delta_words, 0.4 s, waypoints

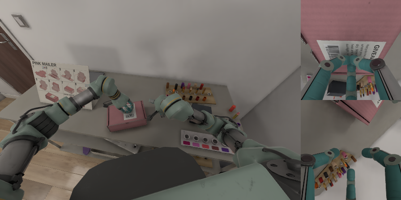R 48 492 400, -14 74 65, -16 -67 72, 50, tips 0 -33 146, 28 16 147, -28 17 147. L -130 577 423, 34 94 8, -65 17 74, 0, tips 0 5 145, 3 -5 146, -7 -2 147. Base. Head -13 49. Camera 666, 0 75 66, 100 0 0

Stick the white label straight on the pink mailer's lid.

R away 1 tipaway 0 open 1t500500500i501500500m500500500 L up 10 near 1 tipaway 0 open 49t500472479i465523461m539521460 B500500500
